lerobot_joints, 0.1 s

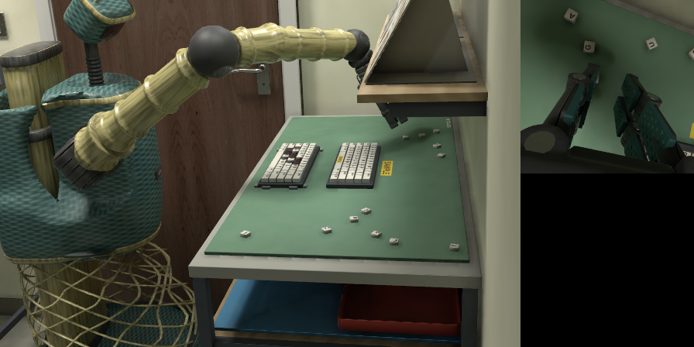R joints 128 19 60 86 -80 -66 65, 896 -8 78, 49 -4 -87, -7 -100 1, 30. Torso joints 359. Base. Camera 804 -1936 600, -14 93 -33, 99 13 -7
{"j1.pos": 128.0, "j2.pos": 19.3, "j3.pos": 60.0, "j4.pos": 85.7, "j5.pos": -79.6, "j6.pos": -66.0, "j7.pos": 65.3, "grip.pos": 27, "t1.pos": 359.4, "forward.pos": 0.0, "left.pos": 0.0, "turn_left.pos": 0.0}

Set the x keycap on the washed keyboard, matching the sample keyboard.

{"j1.pos": 125.7, "j2.pos": 20.2, "j3.pos": 61.1, "j4.pos": 85.4, "j5.pos": -82.8, "j6.pos": -60.1, "j7.pos": 58.1, "grip.pos": 27, "t1.pos": 358.8, "forward.pos": 0.0, "left.pos": 0.0, "turn_left.pos": 0.0}
